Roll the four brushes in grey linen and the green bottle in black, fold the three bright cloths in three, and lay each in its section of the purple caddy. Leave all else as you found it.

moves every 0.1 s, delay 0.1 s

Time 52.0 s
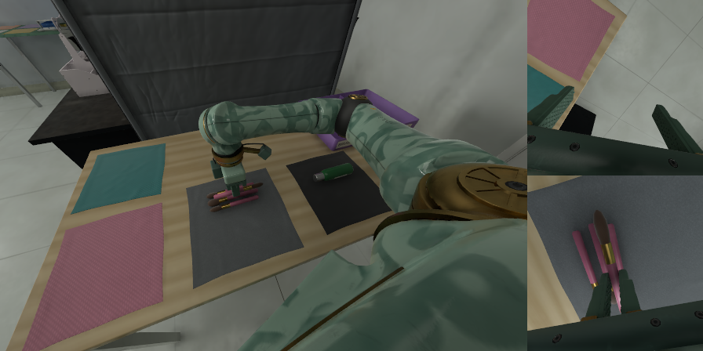C549 R479604324500600500535500406012e548553341 L355542262500600500423500436110e383506198 E460549

R479499493501495500500 B498500476
R479499493500496501500 B498499476
R479499492500496501500 B498499476
R479500492500495500500 B498500476
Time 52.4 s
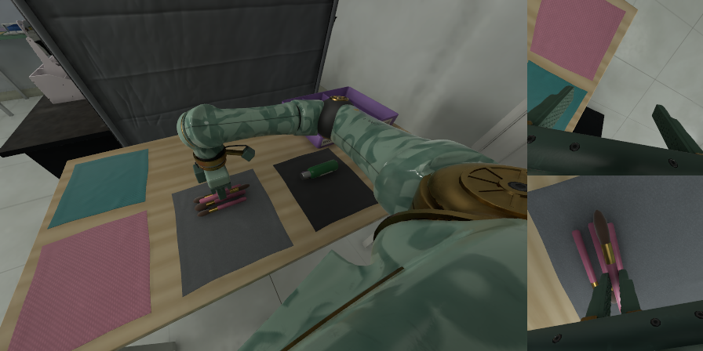C549 R468603321500600500542500409012e537554340 L355542262500600499423500436110e383506199 E460549

R479500491500495500500 B498500475
R479499491500495500500e479505494 B498499475
R480499492500495501500 B498499476
R481499491500495501500 B498500477
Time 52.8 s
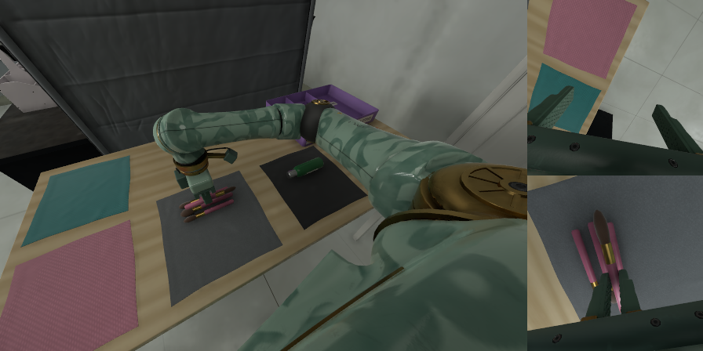C549 R460604318501600500548500412012e528555339 L355542263500600500423500436110e383506198 E460549

R481499490500496500500 B498500477
R482499490500496500500 B498499478
R484500491500495501500 B498499479
R484499491500496501500 B498500479
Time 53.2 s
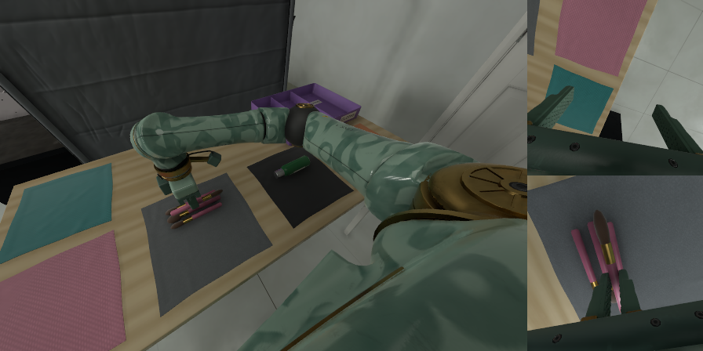C549 R451604314500600500555500416012e519555335 L355542263500600499423500436110e383506199 E460549

R484499490500496500500 B498500480
R485499490500496500500 B498500482
R487499492500496500500 B498500483
R488499492500497501500 B499499484
